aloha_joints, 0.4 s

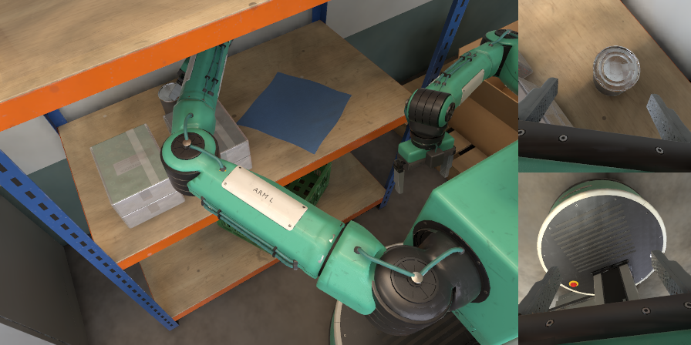R joints 75 28 -80 137 97 -98 122, 283 -69 640, -25 -1 -97, -20 -98 7, 110. L joints 95 28 -91 63 56 -87 79, 836 313 738, 42 44 -80, 70 -72 -3, 110. Torso joints 301. Camera 5 480 1412, 54 -23 -81, -49 -87 -7
[1.650, 0.484, -1.590, 1.100, 0.979, -1.519, 1.382, 1.00, 1.310, 0.482, -1.396, 2.392, 1.694, -1.706, 2.129, 1.00, 0.301]

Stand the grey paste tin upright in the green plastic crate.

[1.609, 0.443, -1.637, 1.010, 0.906, -1.443, 1.473, 1.00, 1.308, 0.483, -1.397, 2.392, 1.691, -1.705, 2.128, 1.00, 0.302]
